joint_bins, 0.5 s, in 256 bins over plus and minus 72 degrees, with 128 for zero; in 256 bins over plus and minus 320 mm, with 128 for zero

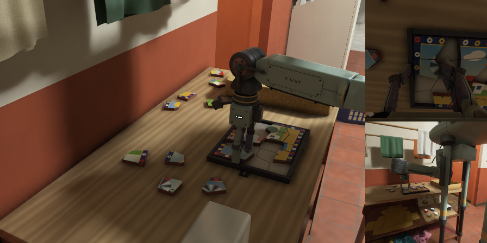R joints -83 99 85 116 79 90 -18, 624 177 36, 0 0 -100, -26 -96 0, 69. Torso joints 555. Base. Camera 647 1018 560, 14 -87 -47, -99 -16 0

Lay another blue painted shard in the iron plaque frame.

141 133 131 108 125 128 79 181 128 128 128 128
